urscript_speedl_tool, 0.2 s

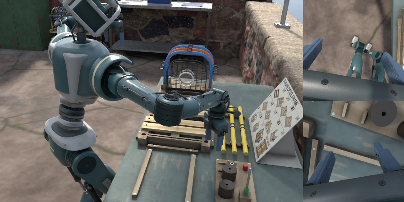R 264 696 1078, 0 100 1, 36 1 -93, 73. L -210 468 1789, 0 100 -1, 80 -1 -61, 110. Base. Camera 826, 1 43 90, 100 -2 0

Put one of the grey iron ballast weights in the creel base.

speedl(in_tool([-0.032, 0.234, 0.038, 0.01, 0.00, 0.07]), a=5) # right
rq_move(83) # right
speedl(in_tool([0.000, 0.000, 0.000, 0.00, 0.00, 0.00]), a=5) # left
rq_move(0) # left
set_base([0.000, 0.000, 0.00])
